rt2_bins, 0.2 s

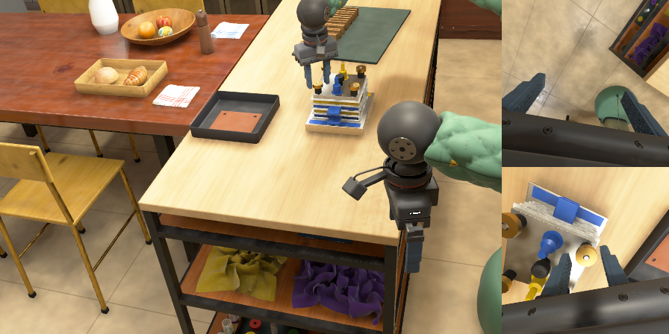R 764 -196 145, 0 0 -100, 95 30 0, 42. L 692 559 261, 0 0 -100, 0 -100 0, 110. Base. Camera 859 1207 927, 8 -80 -60, -99 0 -13

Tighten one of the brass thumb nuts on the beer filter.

0 129 128 128 128 128 128 250 128 128 128 128 128 128 0 128 128 128
